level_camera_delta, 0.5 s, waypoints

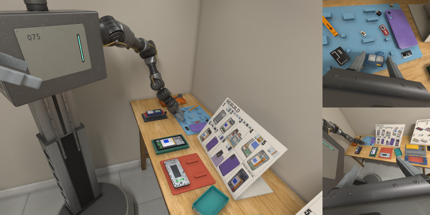R -274 129 353, 60 57 56, 67 3 -74, 110. L 157 691 1055, 63 77 -11, -17 0 -99, 60. Base. Camera 719, 1 51 86, 100 -2 0

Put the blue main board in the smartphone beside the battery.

L499500500500500500486 B500500500
